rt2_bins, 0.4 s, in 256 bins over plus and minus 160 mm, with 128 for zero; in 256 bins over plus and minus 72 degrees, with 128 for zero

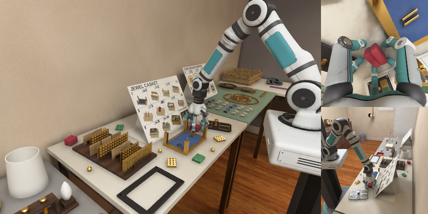R 483 -210 19, 0 0 -100, 96 -28 0, 70, tips 0 -43 147, 40 -13 147, 25 35 147, -25 35 147, -38 -13 145. Base. Camera 290 831 518, 35 -87 -35, -92 -38 5

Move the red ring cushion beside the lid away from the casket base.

0 128 128 128 128 128 128 156 128 133 128 123 129 129 125 125 129 130 125 129 132 129 128 128 128 128
